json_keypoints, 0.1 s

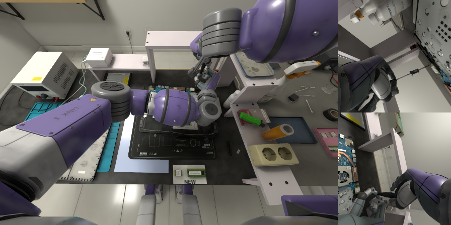R 538 -139 206, 28 -50 -82, 89 46 2, 21, tips 15 29 124, 24 65 126, 6 64 125, -10 41 66. L 551 -135 137, 89 43 -11, -44 89 -9, 0, tips 17 -38 106, 19 -55 108, 7 -45 62, -10 -43 56. Base. Head 0 63. Camera 165 0 501, 46 0 -89, 0 -100 0
{"right": {"points": [504.9, -78.3, 304.6, 520.1, -148.2, 206.1, 556.2, -129.4, 206.8], "thumb": [14.7, 28.8, 124.1], "index": [24.1, 64.6, 125.7], "middle": [6.1, 64.3, 124.9], "ring": [-10.2, 40.6, 65.7]}, "left": {"points": [443.4, -186.9, 149.8, 546.3, -126.0, 135.8, 555.2, -143.9, 137.6], "thumb": [16.6, -38.3, 105.6], "index": [18.7, -55.1, 107.9], "middle": [6.7, -44.9, 62.5], "ring": [-10.0, -43.4, 55.5]}, "base": [0.0, 0.0, 0.000], "head": [-0.001, 1.098]}

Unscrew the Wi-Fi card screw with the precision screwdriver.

{"right": {"points": [535.2, -68.9, 304.6, 517.7, -138.3, 206.1, 558.3, -137.6, 206.8], "thumb": [15.0, 29.6, 124.4], "index": [24.1, 64.5, 125.7], "middle": [6.1, 64.3, 124.7], "ring": [-10.2, 40.6, 65.8]}, "left": {"points": [443.2, -186.9, 149.9, 546.1, -126.1, 135.8, 555.0, -143.9, 137.6], "thumb": [22.4, -63.8, 84.6], "index": [25.5, -28.8, 86.1], "middle": [6.7, -45.0, 62.5], "ring": [-10.0, -43.5, 55.5]}, "head": [-0.002, 1.097]}
